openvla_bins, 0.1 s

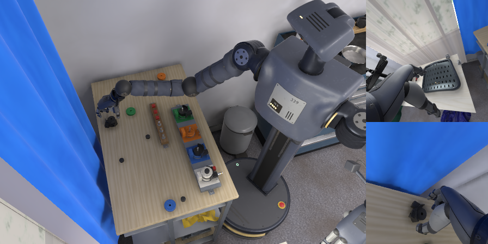R -364 -30 1396, 0 57 82, -100 -5 4, 50, tips 15 2 124, 15 91 126, 7 43 74, -10 40 66, -21 39 60. L 406 303 763, 0 57 82, 75 -54 38, 96, tips 15 12 123, 21 -106 124, 4 -106 125, -13 -107 122, -28 -104 102. Base. Camera 1199, 0 -57 -82

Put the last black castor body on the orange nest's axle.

128 131 132 128 128 128 133 128 128 128 128 128 128 128 128 128 128 128 128 128 128 128 128 128 128 128 128 128 255 128 128 128 128 128 128 128 128 128 128 128 128 128 128 128 128 128 128
